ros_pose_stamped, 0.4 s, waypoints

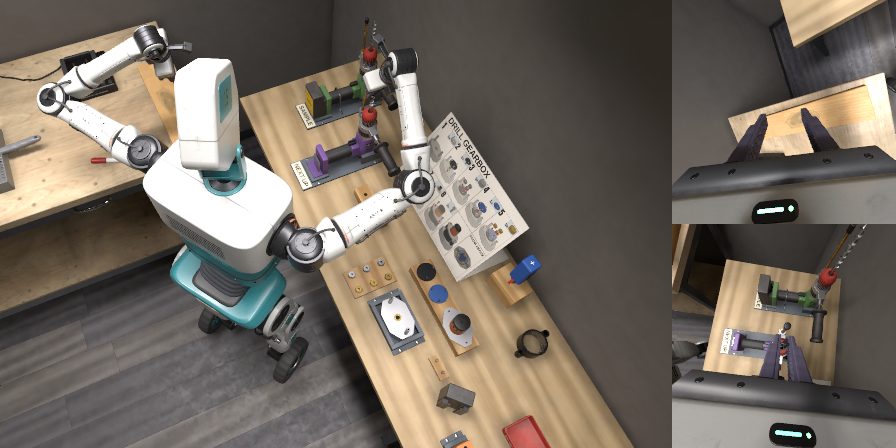R 584 -116 322, 25 37 -90, 83 -55 1, 12. L 372 461 249, 36 25 -90, -63 -64 -43, 62. Base. Camera -346 -517 1506, 39 20 -90, 53 -85 4
right_pose: {position: {x: 0.5837, y: -0.1159, z: 0.3218}, orientation: {x: -0.858, y: -0.461, z: -0.202, w: 0.105}}
right_gripper: {position: 0.0119}
left_pose: {position: {x: 0.3716, y: 0.4608, z: 0.2493}, orientation: {x: -0.898, y: 0.377, z: -0.124, w: 0.189}}
left_gripper: {position: 0.0623}
base: {forward: 0.0000, left: 0.0000, turn_left: 0.000}

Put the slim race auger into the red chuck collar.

right_pose: {position: {x: 0.5837, y: -0.1158, z: 0.3152}, orientation: {x: -0.858, y: -0.461, z: -0.198, w: 0.107}}
right_gripper: {position: 0.0000}
left_pose: {position: {x: 0.3715, y: 0.4607, z: 0.2494}, orientation: {x: -0.898, y: 0.377, z: -0.124, w: 0.189}}
